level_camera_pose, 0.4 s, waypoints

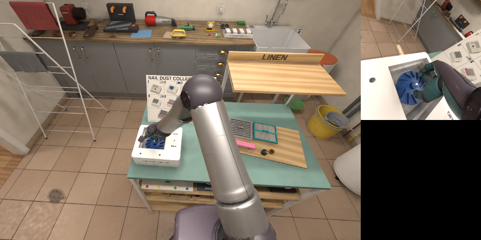R -146 775 512, -2 100 -2, -54 1 84, 39, tips 15 21 125, 24 74 125, 7 76 125, -10 42 61, -21 38 57. Base. Camera 846, 0 77 64, 100 0 0
R463694378498600498446501584039t500500500i500500500m500500500r500500500l500500500 B500500500

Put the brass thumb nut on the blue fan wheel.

R477674375490599512451484586038m499498500r500500502l500500502
